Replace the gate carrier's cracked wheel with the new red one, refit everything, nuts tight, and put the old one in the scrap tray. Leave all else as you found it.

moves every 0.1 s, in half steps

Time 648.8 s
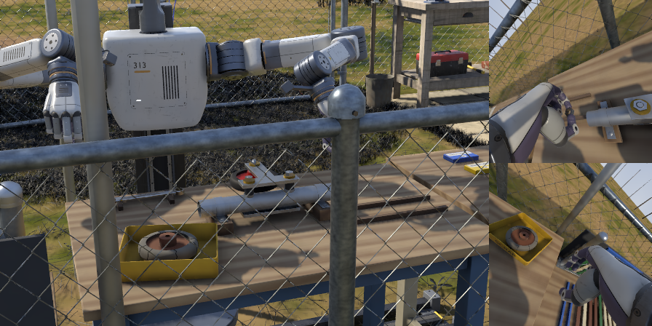C518 R409606607500600500517500401045t515517624i524576626m506577625r490540566l479539559e333578670 L552627646500600500436500577004t518466605i519440608m507455562r490458556l478458551e575576743

L367486515500462502500
L365492531500462502500e466462416
L368496544500462502500e458460414
L372496548502462500500e449458408
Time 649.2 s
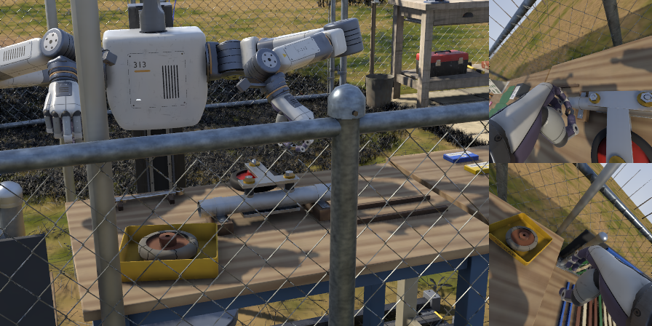C518 R409605608500600500517500401045t515517624i524576626m506577625r490540566l479539559e333577670 L530625651500600499421500561004t518466605i519440608m507455562r490458556l478458551e568568726

L376498548502464500500e441466407
L384502546502466500500e432460409
L416514534502474502500e441464433
L451524520502484502500e460476458
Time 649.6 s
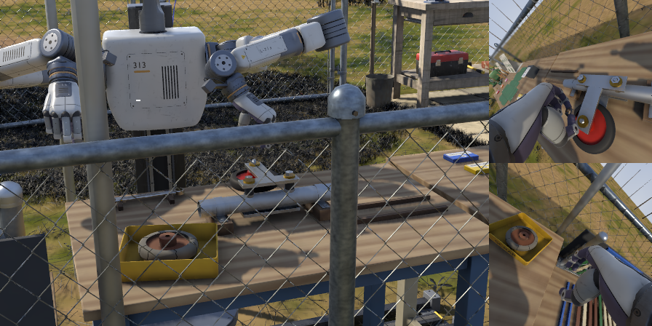C518 R409606607500600500517500401045t515517624i524576626m506577625r490540566l479539559e333578670 L507626660501600499409501541004t518466605i519440608m507455562r490458556l478458551e556561710

L480522509
hold
hold
hold
